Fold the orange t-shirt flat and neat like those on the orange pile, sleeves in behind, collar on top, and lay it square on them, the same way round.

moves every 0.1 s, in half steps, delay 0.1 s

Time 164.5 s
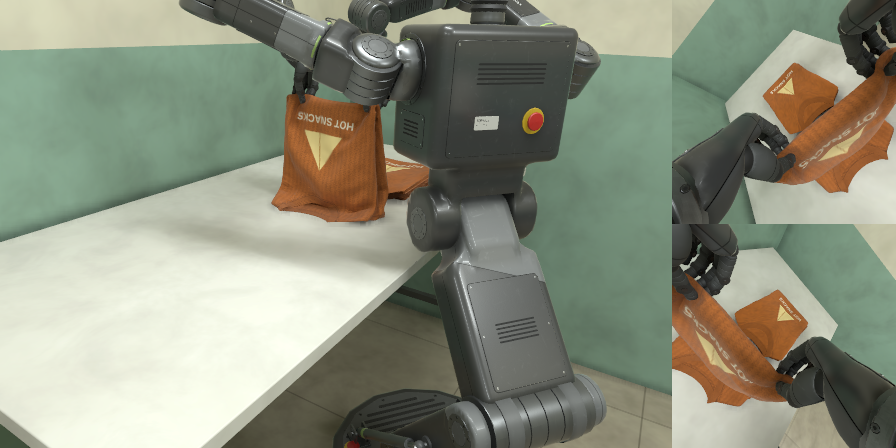C522 R522548568495599487532514594004t513539623i522557626m504558625r487553622l472553609e584478585 L482548593491599490435486425003t520459623i521440625m504443625r487447622l472445609e444489509

hold
B501499500
B506493500
B514482500
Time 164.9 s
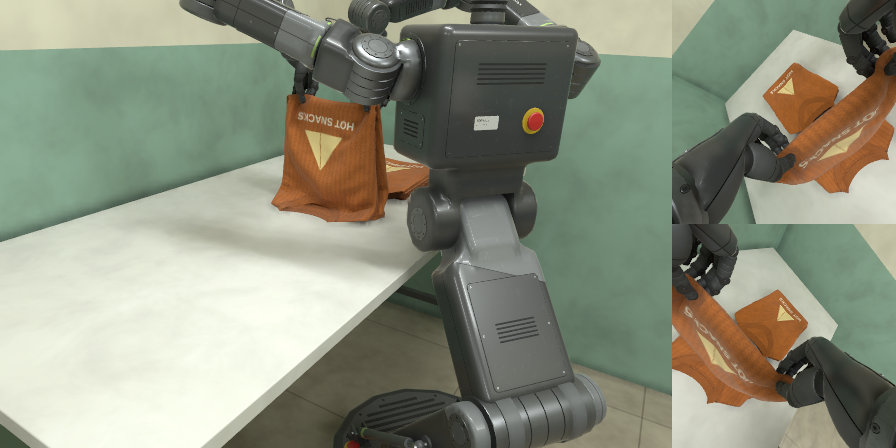C522 R522548569495599487532514594004t513539623i522557626m504558625r487553622l472553609e584478586 L482548593491599490435486425003t520459623i521440625m504443625r487447622l472445609e444489509

B523470500
B530461500
B536455500
B537453500
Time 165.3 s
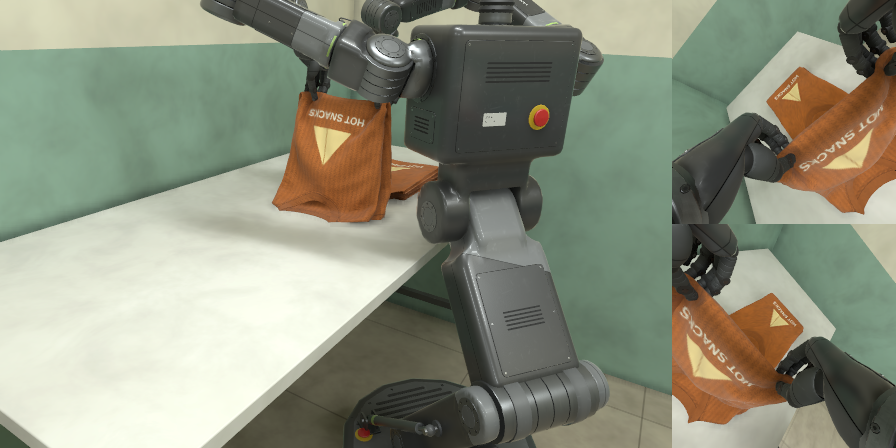C522 R531548583495599487532514594004t513539623i522557626m504558625r487553622l472553609e593478598 L491548607491599490435486425003t520459623i521440625m504443625r487447622l472445609e452488522

B535456500
B529463500
B521472500
B513483501
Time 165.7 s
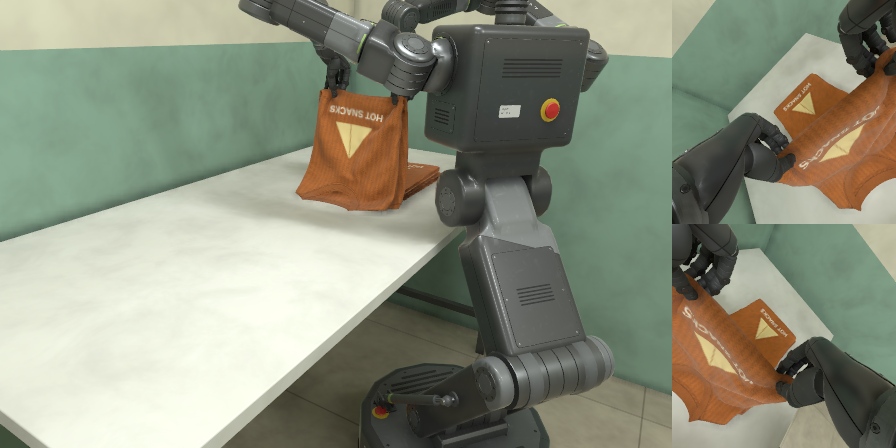C522 R544548604495599487532514594004t513539623i522557626m504558625r487553622l472553609e604478618 L504548628491599489435486425003t520459623i521440625m504443625r487447622l472445609e464489541

R500496491
hold
R496498496501500498500 L496498496
hold
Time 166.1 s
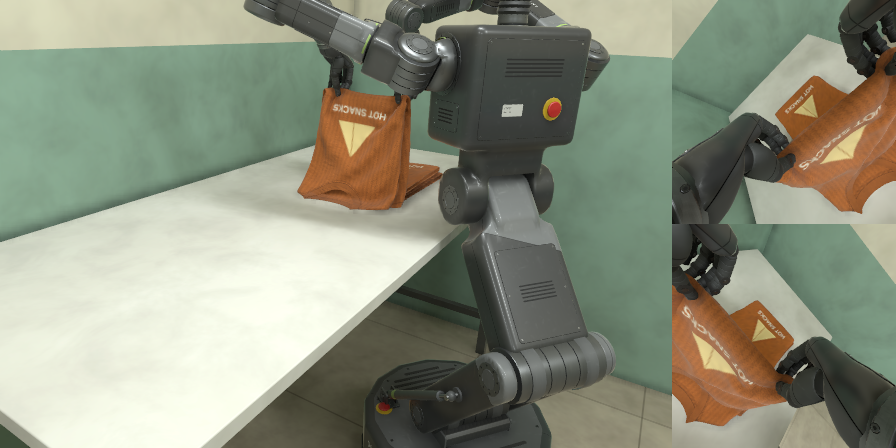C522 R545548605495599487532514594004t513539623i522557626m504558625r487553622l472553609e607478622 L505548629491599490436486425003t520459623i521440625m504443625r487447622l472445609e467489545

hold
hold
hold
hold
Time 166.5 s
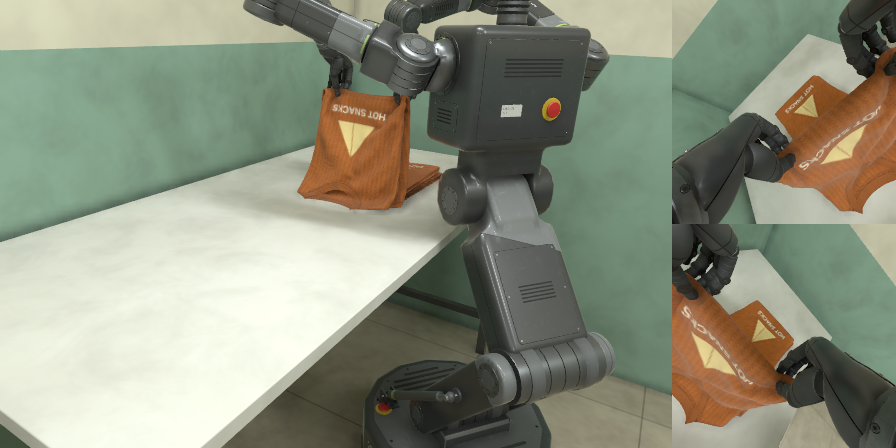C522 R545548606496599487532514594004t513539623i522557626m504558625r487553622l472553609e607478622 L505548630491599489435486425003t520459623i521440625m504443625r487447622l472445609e467489546

hold
hold
hold
hold
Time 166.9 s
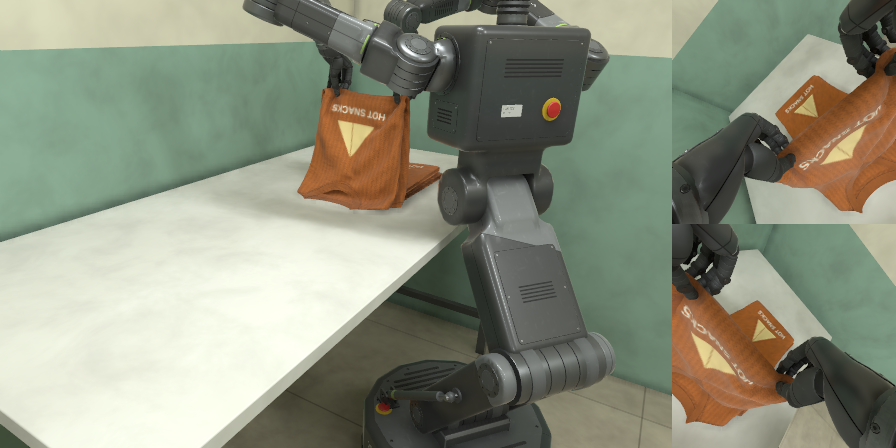C522 R545548605496599487532514594004t513539623i522557626m504558625r487553622l472553609e607478622 L504548630491599490435486425003t520459623i521440625m504443625r487447622l472445609e467489546

hold
hold
hold
hold
hold
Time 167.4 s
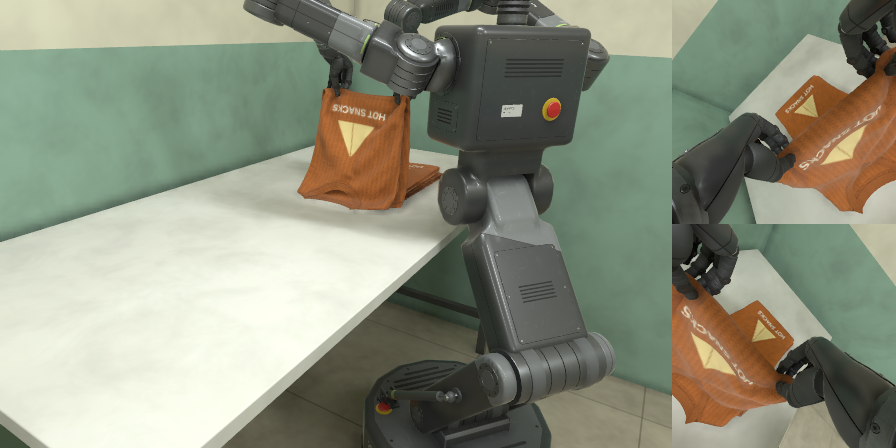C522 R545548605496599487532514594004t513539623i522557626m504558625r487553622l472553609e607478622 L505548630491599489435486425003t520459623i521440625m504443625r487447622l472445609e467489546

R507506504 L507506504
R511514510e505522518 L511514510
R512518512e506530523 L512518512
R512518512e505528521 L511518514
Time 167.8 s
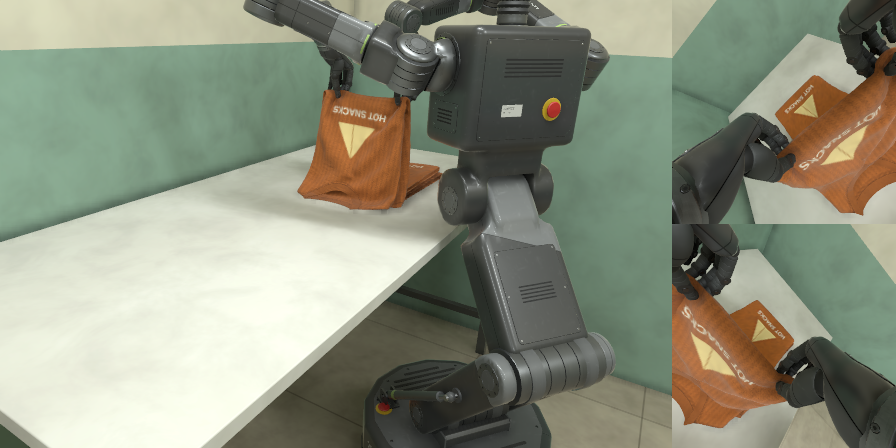C522 R546550606496599487532514594004t513539623i522557626m504558625r487553622l472553609e607480624 L505550631491599489435486425003t520459623i521440625m504443625r487447622l472445609e468489547

R513518511e506526519 L512518512
R513518511e506528519 L512518512
R515522514e511534523 L513522513
R517526520e513532522 L517524520
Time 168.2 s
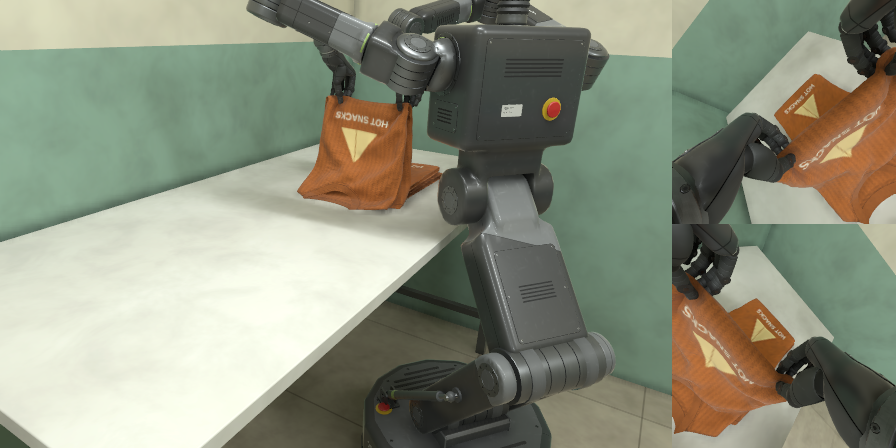C522 R548554609496599487532514594004t513539623i522557626m504558625r487553622l472553609e609486628 L507554634491599489435486425003t520459623i521440625m504443625r487447622l472445609e469490551

R518528522 L520528523
R518530522 L519528525
R520528523 L518528522
R518528522 L519526521
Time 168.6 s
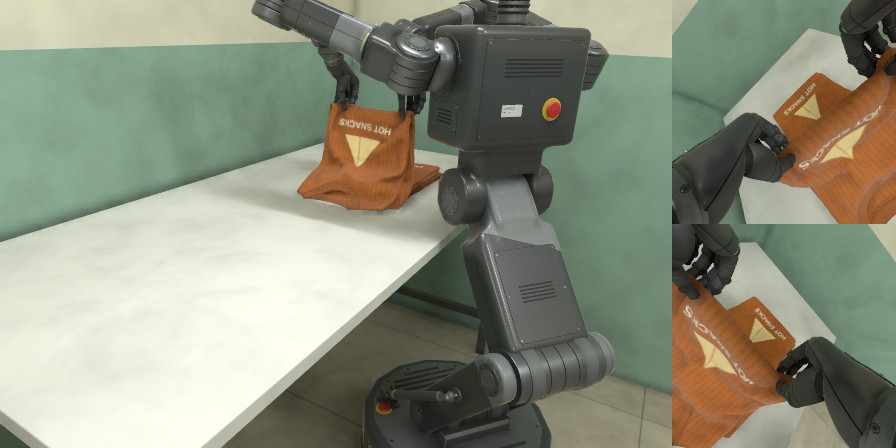C522 R551561615496599487532514594004t513539623i522557626m504558625r487553622l472553609e613492633 L511561640491599489435486425003t520459623i521440625m504443625r487447622l472445609e471492559

R518528522 L518526522
R518528522 L518528522
R518528522 L518528522e514508529
R518528522 L518528522
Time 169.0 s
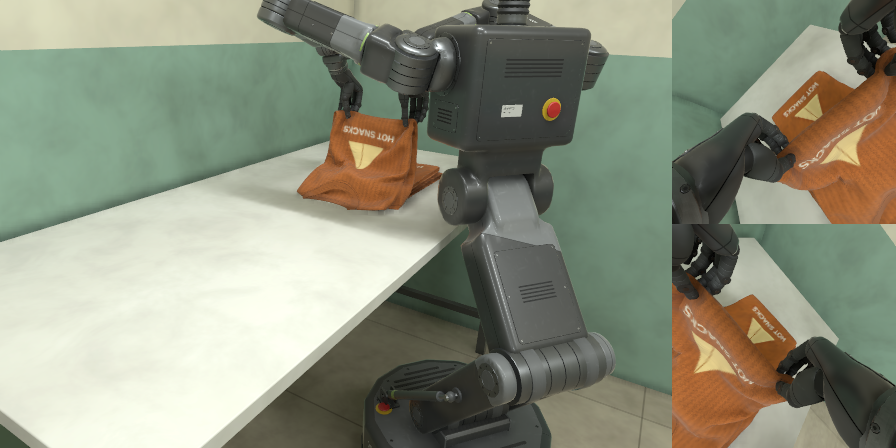C522 R554567619496599487532514594004t513539623i522557626m504558625r487553622l472553609e615495635 L514567644491599489436486425003t520459623i521440625m504443625r487447622l472445609e473494564

R520528523 L518526522
R521528521 L518528522
R520528523 L520528523
R521526526 L521528526
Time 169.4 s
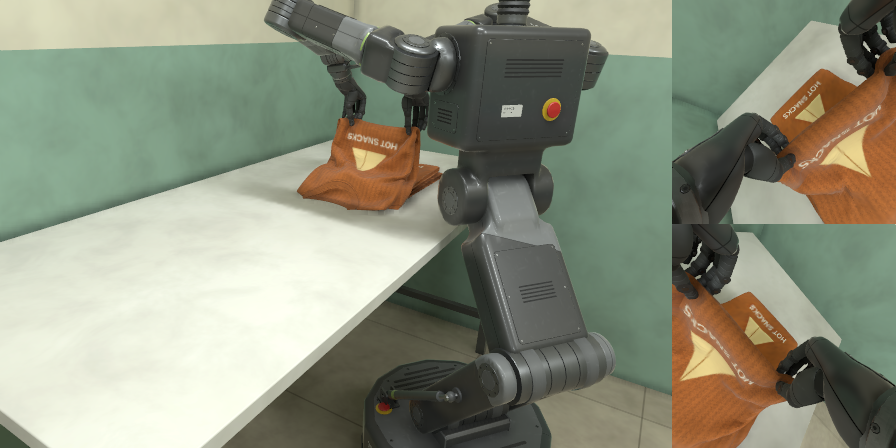C522 R557573624496599487532514594004t513539623i522557626m504558625r487553622l472553609e619499638 L517573649491599489435486425003t520459623i521440625m504443625r487447622l472445609e476497570

R521526526 L521526526
R521528526 L521526526
R521528526 L521526526
R521526526 L521524526e524516532
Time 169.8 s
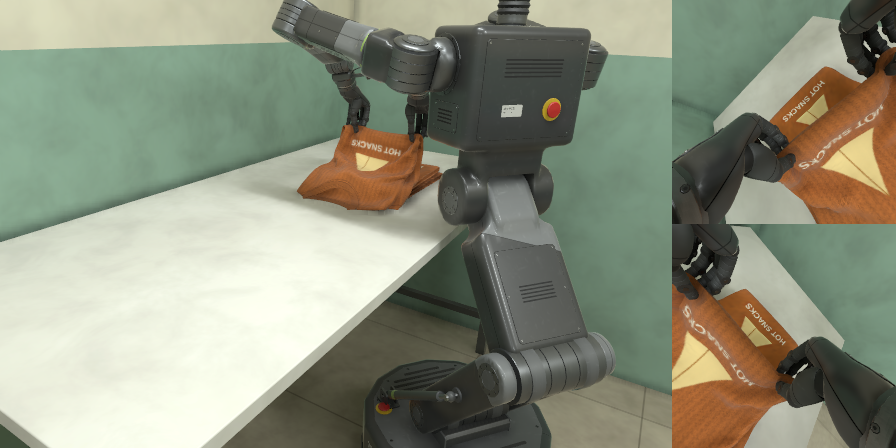C522 R561580630496599487532514594004t513539623i522557626m504558625r487553622l472553609e624502640 L521580655491599489435486425003t520459623i521440625m504443625r487447622l472445609e480501577

R521526526e523508507 L521526526e523516529
R522526527 L521526526e523522529
R521526526 L521526526e523526529
R520528528e512510504 L521528526e526526529
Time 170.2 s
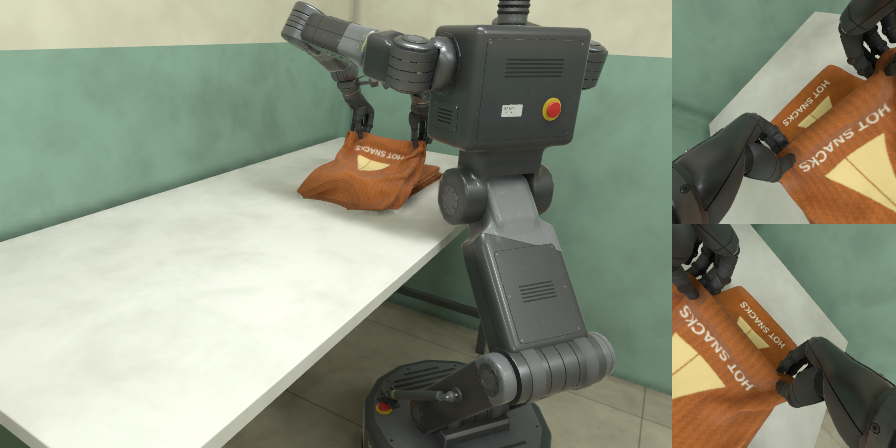C522 R565586636496599487532514594004t513539623i522557626m504558625r487553622l472553609e628505642 L525586661491599489436486425003t520459623i521440625m504443625r487447622l472445609e484505583

R520528528 L520528528
R520524528 L521526526
R520520523 L520520523
R516514521 L518514522
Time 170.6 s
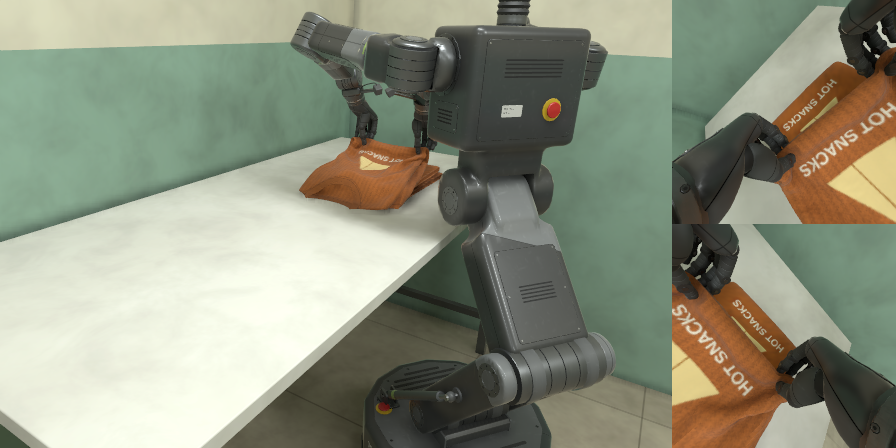C522 R569592642496599487532514594004t513539623i522557626m504558625r487553622l472553609e632507643 L529592667491599489436486425003t520459623i521440625m504443625r487447622l472445609e490510589

R517512520 L514512521
R517512520 L517512520
R516512521 L515512519
R516512521 L516510521
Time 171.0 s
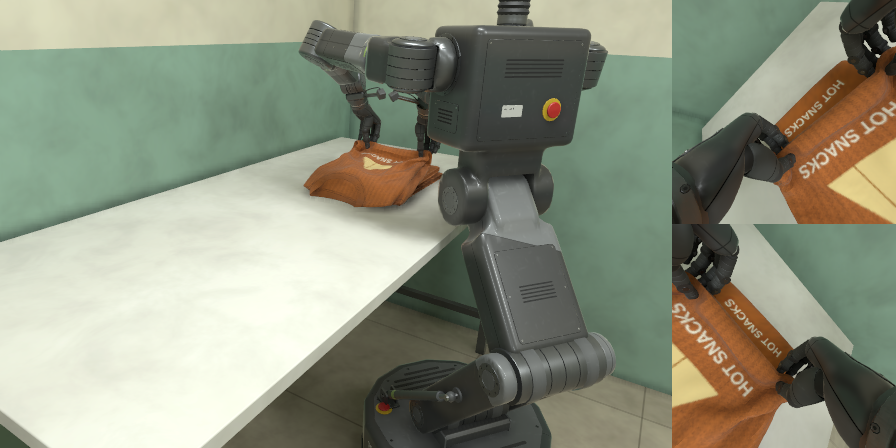C522 R572595647496599487532514594004t513539623i522557626m504558625r487553622l472553609e635509644 L532596672491599489436486425003t520459623i521440625m504443625r487447622l472445609e494515593

R517512520 L514512521
R515512519 L515512519
R515508519 L515508519
R513504518 L513502518
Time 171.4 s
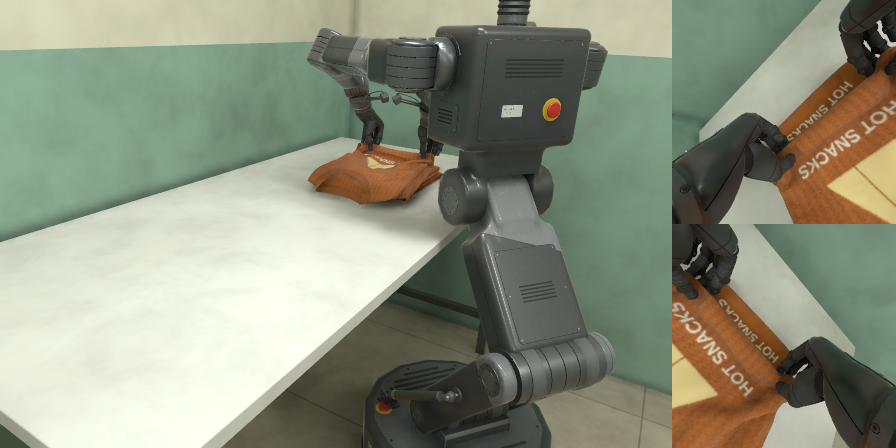C522 R575598651496599487532514594004t513539623i522557626m504558625r487553622l472553609e638511644 L535599676491599489435486425003t520459623i521440625m504443625r487447622l472445609e499519596

R513502518 L514500516
R512502517 L513502515
R513502515 L513502518
R514502516 L511502519
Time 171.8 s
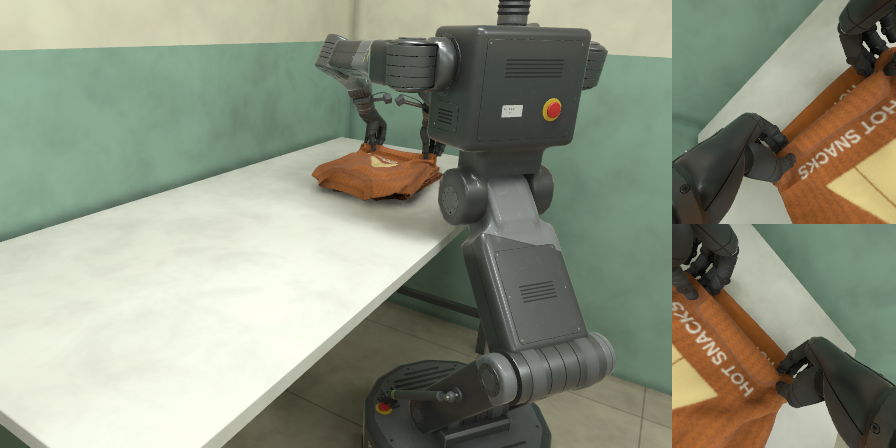C522 R578600656496599487532514594004t513539623i522557626m504558625r487553622l472553609e641512645 L538600680491599489435486425003t520459623i521440625m504443625r487447622l472445609e504522599

R513502518 L512502517
R512502517 L513502515
R512502517 L514500516
R513502515 L513502515
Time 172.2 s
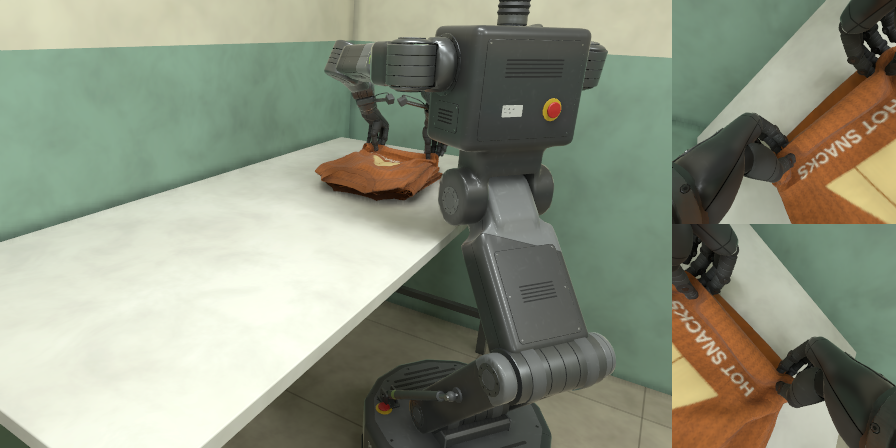C522 R580600660496599487532514594004t513539623i522557626m504558625r487553622l472553609e644512645 L540600684491599489436486425003t520459623i521440625m504443625r487447622l472445609e510526601

R509500509 L506500510
hold
hold
hold
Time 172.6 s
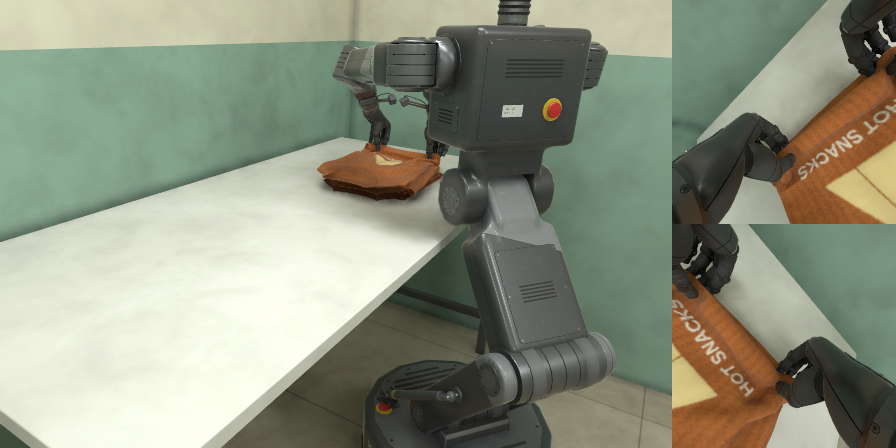C522 R582601662496599487532514594004t513539623i522557626m504558625r487553622l472553609e646513645 L542601687491599489435486425003t520459623i521440625m504443625r487447622l472445609e515528603

hold
hold
R499498497 L500498496
hold
hold
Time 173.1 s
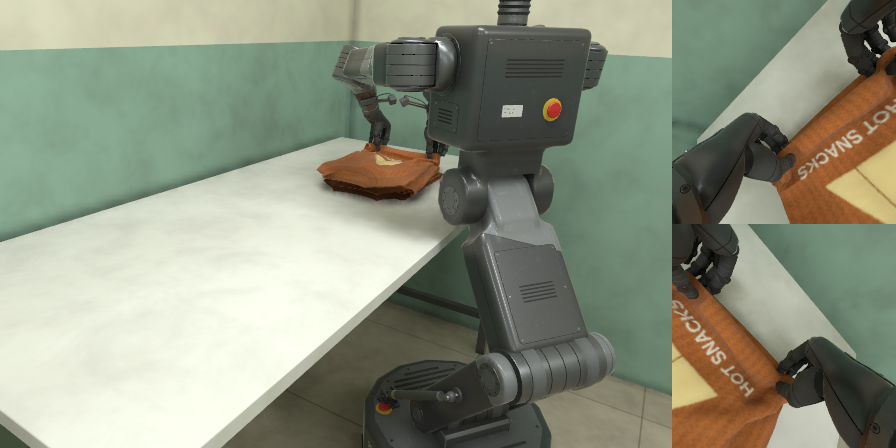C522 R582601662496599487532514594004t513539623i522557626m504558625r487553622l472553609e646513645 L542601687491599489435486425003t520459623i521440625m504443625r487447622l472445609e514528602

R498498499
hold
hold
hold
